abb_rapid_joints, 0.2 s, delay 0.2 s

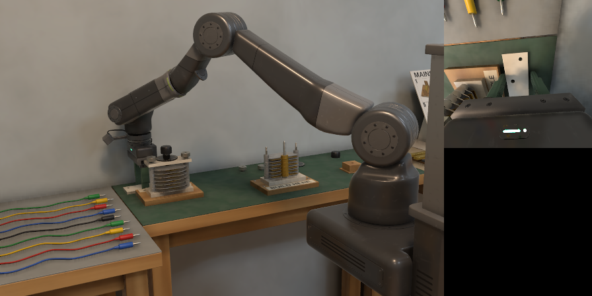R joints -39 68 47 0 65 -52, 637 380 14, 0 0 -100, 100 1 0, 54. Torso joints 513. Base. Camera -826 749 494, 89 -38 -25, -40 -92 -3
MoveAbsJ [-38.8,68.3,47.0,-0.3,64.6,-51.6], vmax, fine, tool0;
g_MoveTo 53.9;
Set_torso [512.7];
Set_base [0.0,0.0,0.0];

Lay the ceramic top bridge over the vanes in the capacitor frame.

MoveAbsJ [-38.8,68.4,46.6,-0.3,65.0,-51.6], vmax, fine, tool0;
g_MoveTo 7.2;
